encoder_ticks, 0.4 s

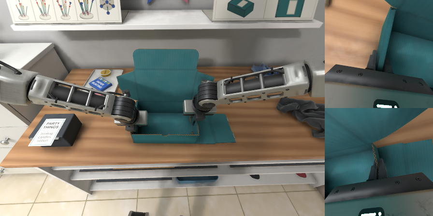R joints 93 26 -122 99 61 -54 83, 495 -99 43, 38 3 -92, 8 -100 0, 2. L joints 85 36 -117 111 47 -63 96, 446 138 24, 41 2 -91, 6 -100 0, 15. Torso joints 406. Base. Head 4 48. Camera 117 6 498, 67 5 -74, 7 -100 0
3104,2342,660,3175,2744,1438,2995,2,3011,2454,714,3310,2580,1326,3138,15,406,0,0,2048,2095,2594

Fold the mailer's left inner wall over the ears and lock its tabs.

3102,2339,660,3168,2754,1441,2984,0,3016,2455,718,3315,2570,1314,3141,15,406,0,0,2048,2094,2593
